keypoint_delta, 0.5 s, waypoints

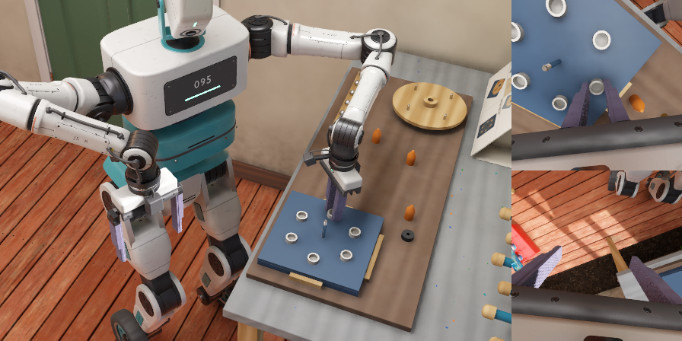R -187 1132 982, 0 100 0, 79 0 61, 128. L 243 1255 1198, -1 100 0, -37 0 93, 26. Base. Camera 1312, 3 68 73, 100 -4 0

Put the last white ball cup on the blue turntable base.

R501500500 L499500501497501515508500482 B500500500
